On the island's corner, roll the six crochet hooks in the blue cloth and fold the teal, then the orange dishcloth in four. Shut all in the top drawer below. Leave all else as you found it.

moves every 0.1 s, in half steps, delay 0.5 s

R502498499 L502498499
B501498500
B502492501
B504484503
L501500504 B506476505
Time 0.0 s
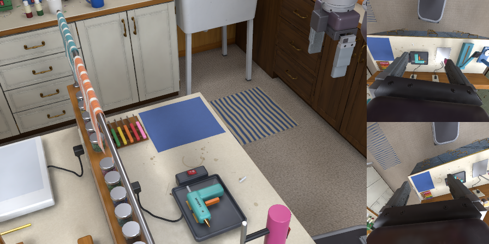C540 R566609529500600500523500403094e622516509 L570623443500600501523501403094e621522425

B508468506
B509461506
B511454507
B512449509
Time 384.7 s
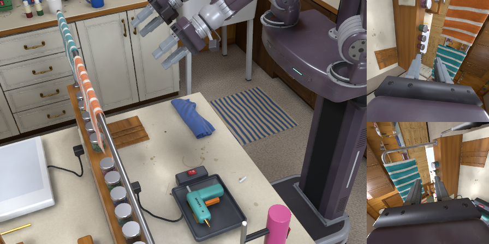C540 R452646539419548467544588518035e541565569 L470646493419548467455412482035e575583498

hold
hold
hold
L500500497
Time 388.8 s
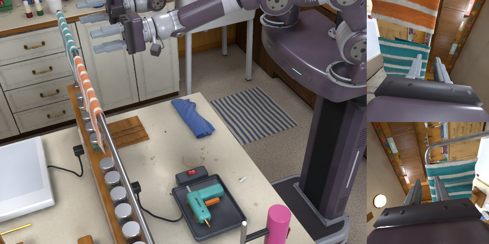C540 R415627527407500463500600500035e519582563 L432626484407500463500400500032e551606497

R493498501 L493500498
R492498499 L493498495
R493498498 L493498495
R493498498 L493496495
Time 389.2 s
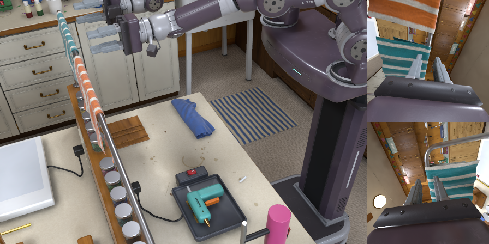C540 R412627527407500463500600500032e517583563 L429626484407500463500400500032e550607497

R493496498 L493496495
R492496496 L493500495499500498500
R492500496 L493498495
R493500495 L493498495
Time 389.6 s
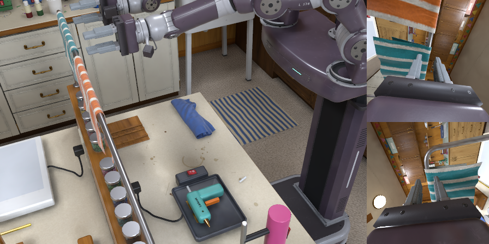C540 R410627527407500463500600500032e516584563 L427627484407500463500400500032e548608497

R493498495 L493496495
R493496495 L493498495
R493496495 L493498495
R493498495 L493498495
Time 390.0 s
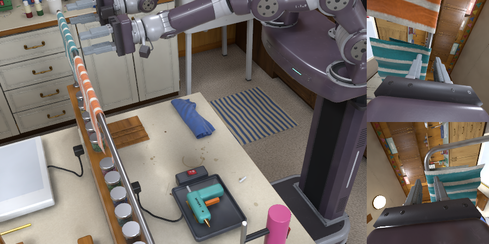C540 R407627526407500463500600500032e515586562 L425627483407501463499400500032e546609497

R493498495 L493498495
R493496495 L493496495
R493498495 L493498495
R493498495 L493496495
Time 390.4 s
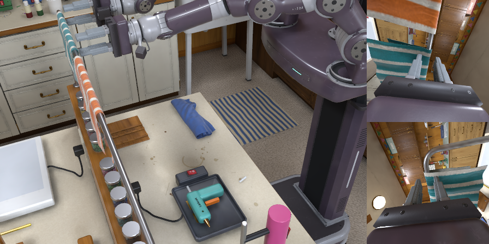C540 R405627525407500463500600500032e513588562 L423626482407500463499400500032e544611496

R493496495 L493498495
R493496495 L493496495
R496498495 L496500495
R500498497
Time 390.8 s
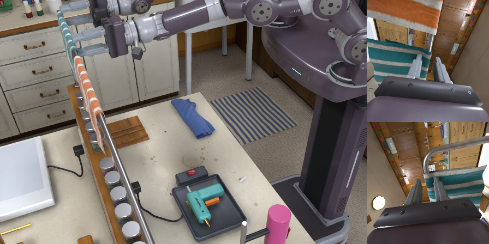C540 R403628524407500463500600500032e512589561 L420626481407500463499400500032e542612496

hold
hold
hold
hold
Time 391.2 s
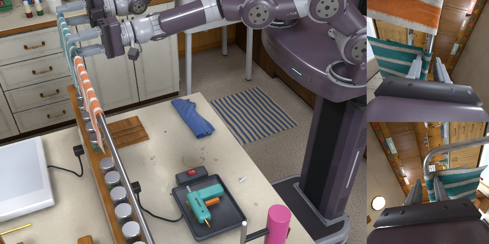C540 R401628524407500463500600500032e511591561 L418626480407500463499400500032e540614496

hold
L504496499
R504496499
hold
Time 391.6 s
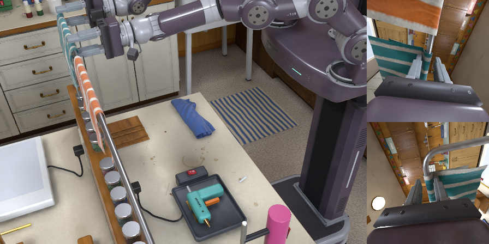C540 R401627524407500463500600500032e511591561 L418626480407500463499400500032e540614495

hold
R504498499
hold
R504498499502500499497 L506498498500500500497
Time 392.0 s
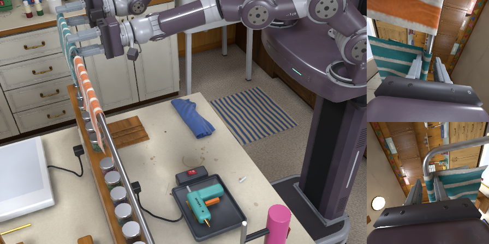C540 R401627524407500463500600500032e511591561 L418626480407500463499400500032e540613496

R504498499502500499496 L506498498500500500496
R504496499500500500497 L504498499501500502497
hold
R502498499501500502497 L504498499500500500497
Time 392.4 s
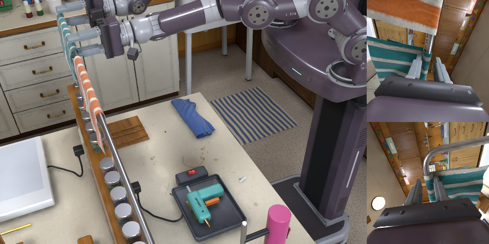C540 R401627524407500463500600500032e511591561 L418626480407500463499400500032e540613496

hold
R504496499500500500497 L504496499500500500497
hold
R504494499498500501497 L504494499498500501497
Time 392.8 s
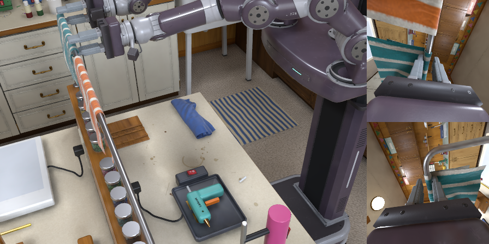C540 R401627524407500463500600500026e511590561 L418626480407500463500400500026e540613495

hold
R504492499501500502497 L504492499500500503497
hold
R506490498500500503497
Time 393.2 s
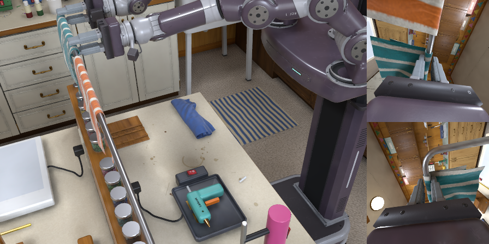C540 R401628524407501463501600500020e511590561 L418627480407501463499400500021e541613496

hold
hold
hold
hold
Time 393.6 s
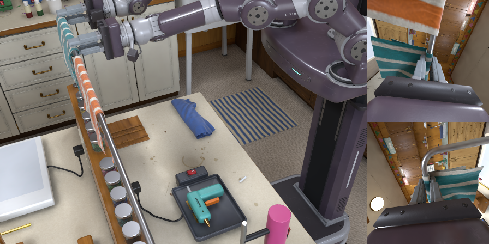C540 R400628524407501463501600501016e512590561 L418627480407500463499400500016e541614496

hold
hold
hold
hold
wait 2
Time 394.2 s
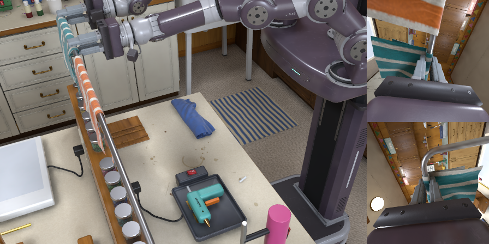C540 R400628524407501463501600500015e512590561 L418627480407501463499400500017e541614496

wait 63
R506490498500498503500 L509492498
hold
R506490498501498504500 L509494498498498501500
hold
hold
hold
hold
hold
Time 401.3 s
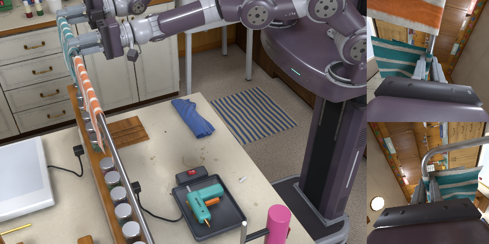C540 R401628524407501462501600500015e512590561 L418627480407500463500400500017e541613496

hold
L509494498500500503497
L509494498500500503496
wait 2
R506492498
L509496498
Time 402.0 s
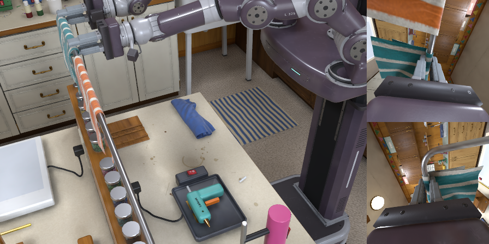C540 R401628524407501462500600500015e512590561 L418627480407500462500400500016e541614496

R506494498
R506496498500500503500 L507498499
hold
hold
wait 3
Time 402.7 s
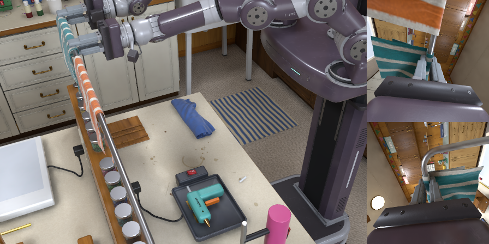C540 R401628524407500462500600500015e511591561 L418627480407499462501400500015e541614496

R507496499 L509500498
R508496501 L510500500
R508496501 L510500500
R508496501 L511500501
R508496501
R511496501 L510500500
L510500500
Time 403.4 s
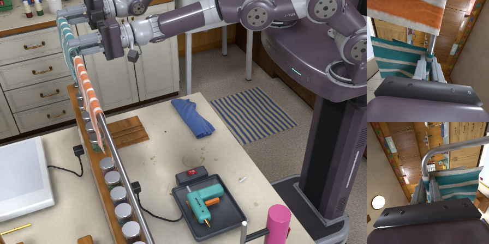C540 R401628524407499462499600500015e511591561 L418627480407499462501400500015e541615496

R508496501 L511500501
R508496501
R508496501 L508500501
R508496501 L510498502
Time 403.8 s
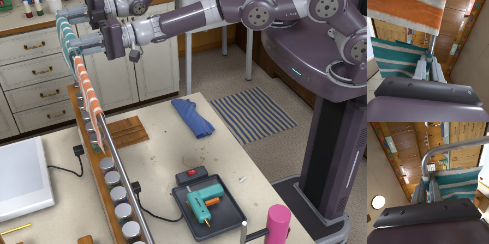C540 R401628524408499462499600500015e511590561 L419627480407499462501400500015e541614496

R508496501 L510498502
R508496501 L508498501
R508496501 L508498501
R506496501500500500497 L508498501
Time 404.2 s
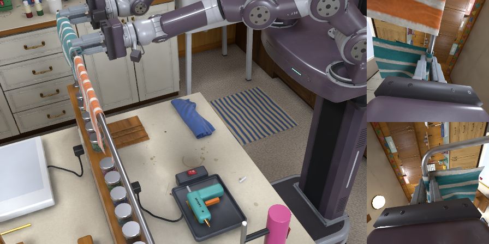C540 R402628524408499462499600500015e512590562 L420627481407499462501400500015e542614496

R504498499 L507500499500500500497
R506498501
R507498499501500502497 L506498498500500500497
L506496501
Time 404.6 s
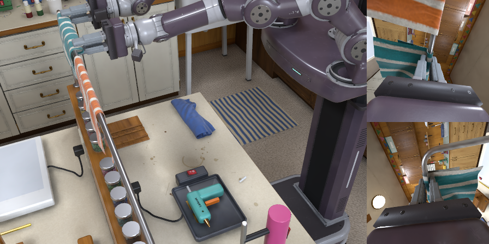C540 R403628525407499462499600500013e512589562 L421627481407499462501400500013e542613496

R504500499
L504498499502500499497
R507498502 L507498499
R506498501500500500496 L503506497
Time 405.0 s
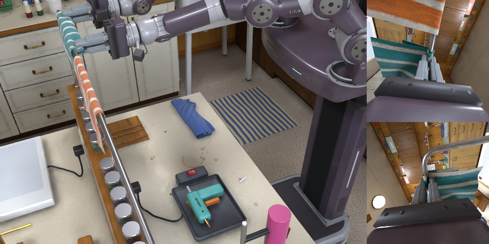C540 R404628525407499462499600500009e513589562 L422628482407499462501400500007e543613496

R504498499500500500508 L503500497
R504496499500500500508 L504498499
R507496499500500500508 L506498498500500500508
L507496499
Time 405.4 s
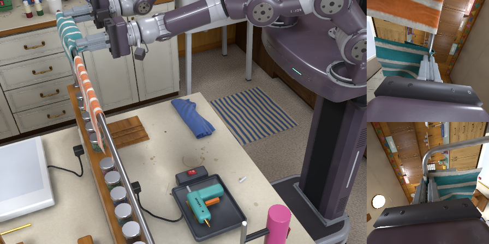C540 R405628525407499462499600500009e513589562 L423627482407499462501400500002e544612496

R507496499
R506498501
L504498499
hold
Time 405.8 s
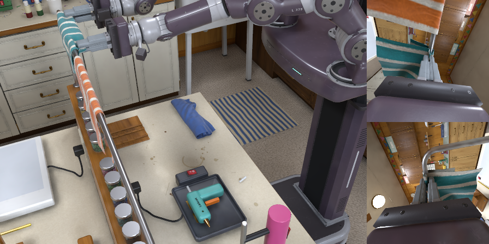C540 R405628525407499462499600500010e513588562 L423628482407500462500400500002e544612497

hold
hold
R504496499
hold
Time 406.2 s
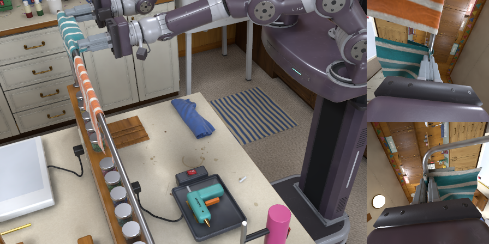C540 R406628526408499462499600500010e513588562 L423627482407500462500400500003e544611497

hold
hold
hold
R504498499500500500505 L504498499500500500505
hold
